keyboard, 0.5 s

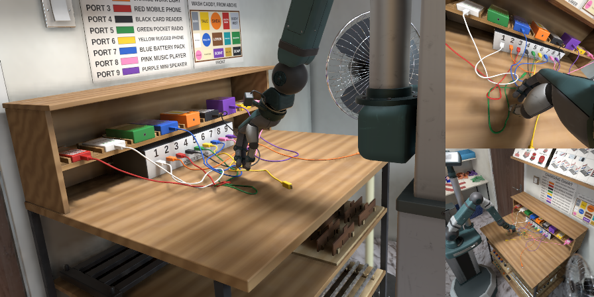R 30 276 913, -24 95 -18, -38 8 92, 15, tips 15 31 125, 24 61 126, 6 61 126. Base. Camera 1117, -2 25 97, 100 8 0

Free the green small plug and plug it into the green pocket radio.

> a18 f8 w3 i17 q14 j1 x3 thumb 0 1 0
